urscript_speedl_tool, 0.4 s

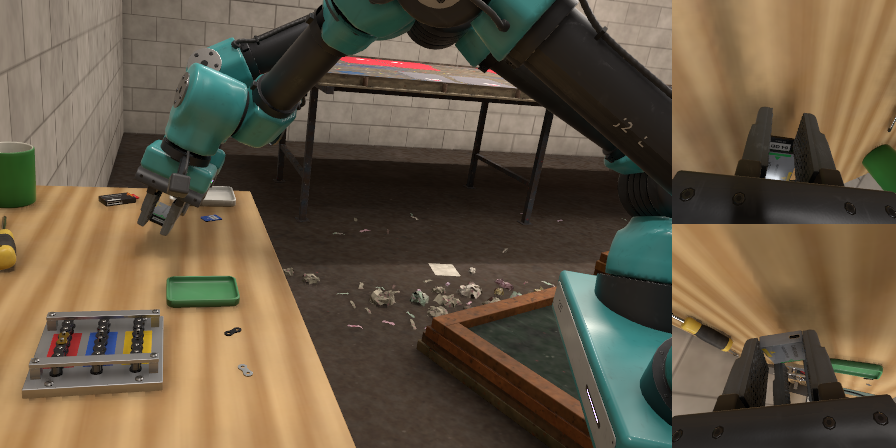R -227 305 895, -30 81 -50, 94 35 0, 34. L -225 310 823, -35 94 -3, -94 -35 -1, 23. Camera 1215, 4 33 94, 99 -11 0

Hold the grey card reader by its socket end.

speedl(in_tool([0.000, 0.000, 0.000, 0.00, 0.00, 0.00]), a=5) # right
rq_move(255) # right
speedl(in_tool([-0.017, 0.000, -0.001, 0.00, 0.00, 0.00]), a=5) # left
rq_move(255) # left
